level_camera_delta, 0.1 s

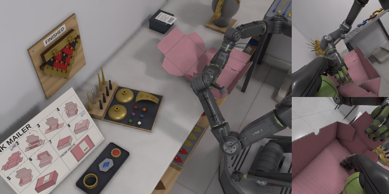R 388 1245 1179, -8 100 4, -51 0 -86, 85, tips 14 -2 125, 20 98 126, 4 97 125, -12 99 122, -28 97 106. L 334 1147 1046, 21 91 35, -47 41 -78, 73, tips 15 0 124, 21 -88 126, 4 -88 125, -12 -89 122, -28 -90 109. Base. Camera 1262, 0 77 63, 100 0 0

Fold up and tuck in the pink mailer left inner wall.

R503513501502500497501t501499500i501499501m500500501r500501500l499502499 L486494494509496490511t499504500i500493500m500493500r500493500l500493497 B500500500
